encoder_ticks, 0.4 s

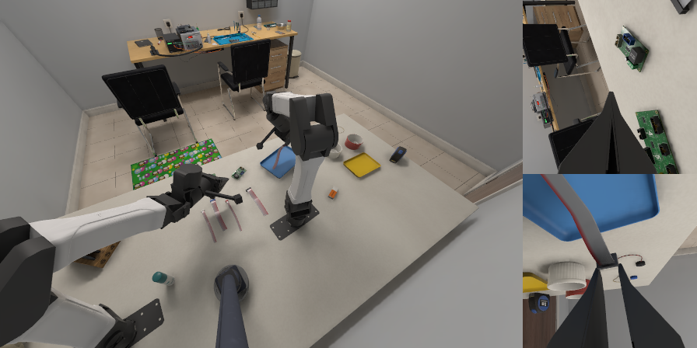R joints -19 4 109 52 127 65, 348 -473 93, -1 -63 -77, 100 2 -3, 16. L joints 61 11 123 -14 101 86, 297 -142 107, 58 -64 -50, -19 49 -85, 0. Camera -97 -41 638, 51 -34 -79, -55 -84 0
1834,2099,3290,2641,3493,2784,16,2737,2174,3448,1893,3196,3025,0

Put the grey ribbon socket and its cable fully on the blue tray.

1806,2156,3377,2474,3487,2770,12,2737,2174,3448,1893,3196,3025,0
